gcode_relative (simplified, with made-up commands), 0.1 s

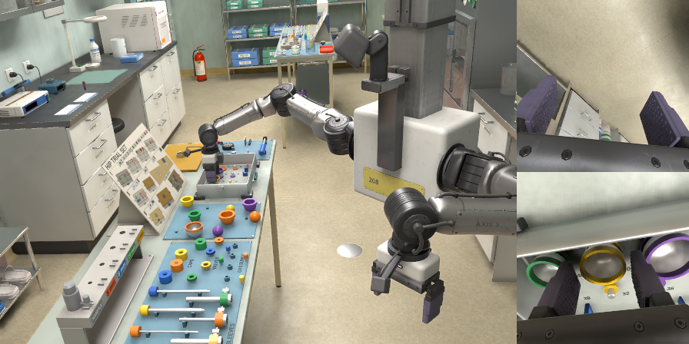R 207 -770 44, 0 0 -100, -70 -71 0, 58. L 525 359 264, 0 0 -100, 0 -100 0, 94. Base. Camera 1147 779 864, -55 -73 -42, -77 63 -8

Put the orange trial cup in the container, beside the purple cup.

T1 G91 G1 X10.0 Y8.8 Z13.5 A0.0 B0.0 C0.0 S71.7
